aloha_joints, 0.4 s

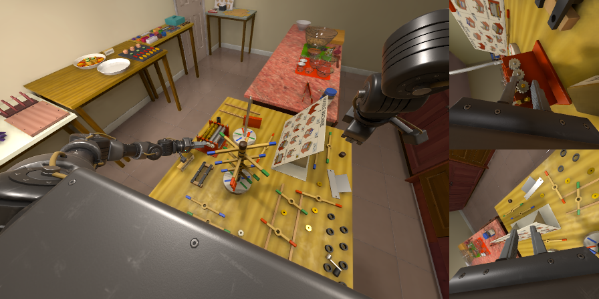R joints 129 16 -124 117 -74 0 116, 547 -223 420, 41 -29 -86, -81 32 -49, 26. L joints 36 54 -85 72 15 25 128, 568 346 70, 66 -66 -36, 3 50 -86, 30. Torso joints 934. Base. Head 22 54. Camera 118 28 760, 55 22 -81, 37 -93 0
[0.629, 0.941, -1.482, 1.261, 0.267, 0.432, 2.231, 0.27, 2.247, 0.277, -2.161, 2.042, -1.294, 0.006, 2.033, 0.23, 0.934, 0.000, 0.000, 0.000, 0.384, 0.942]

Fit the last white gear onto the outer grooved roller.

[0.613, 0.976, -1.481, 1.310, 0.277, 0.420, 2.224, 0.35, 2.248, 0.276, -2.161, 2.044, -1.294, 0.007, 2.035, 0.23, 0.934, 0.000, 0.000, 0.000, 0.383, 0.942]
